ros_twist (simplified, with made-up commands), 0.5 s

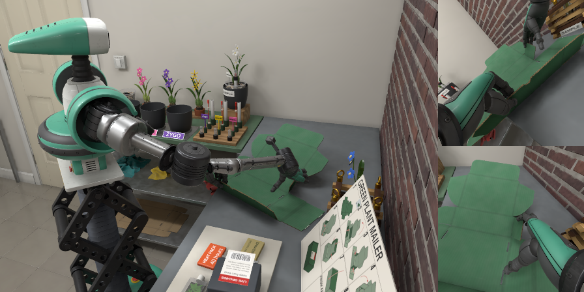R 580 -340 927, -15 48 -87, 99 13 -10, 96, tips 0 -1 122, 21 129 107, 5 130 108, -12 131 104, -31 125 84. L 409 -207 905, 41 -1 -91, -91 0 -41, 0, tips 16 -41 123, 21 -53 125, 6 -50 125, -12 -46 121, -28 -49 109. Base. Camera -122 -1234 1650, 40 80 -45, 88 -47 -4

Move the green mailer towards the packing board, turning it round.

right_twist: {linear: {x: -0.059, y: 0.010, z: -0.040}, angular: {x: 0.04, y: -0.37, z: -0.14}}
right_gripper: {position: 0.096}
right_thumb: {thumb_x: 0.000, thumb_y: 0.000, thumb_z: 0.000}
right_index: {index_x: -0.001, index_y: -0.002, index_z: 0.002}
right_middle: {middle_x: 0.000, middle_y: 0.000, middle_z: 0.002}
right_ring: {ring_x: 0.000, ring_y: 0.000, ring_z: 0.000}
right_little: {little_x: 0.000, little_y: 0.000, little_z: 0.000}
left_twist: {linear: {x: 0.000, y: 0.000, z: 0.000}, angular: {x: 0.00, y: 0.00, z: 0.00}}
left_gripper: {position: 0.000}
left_thumb: {thumb_x: 0.000, thumb_y: 0.000, thumb_z: 0.000}
left_index: {index_x: 0.000, index_y: 0.000, index_z: 0.000}
left_middle: {middle_x: 0.000, middle_y: 0.000, middle_z: 0.000}
left_ring: {ring_x: 0.000, ring_y: 0.000, ring_z: 0.000}
left_little: {little_x: 0.000, little_y: 0.000, little_z: 0.000}
cmd_vel: {linear: {x: 0.000, y: 0.000}, angular: {z: 0.000}}
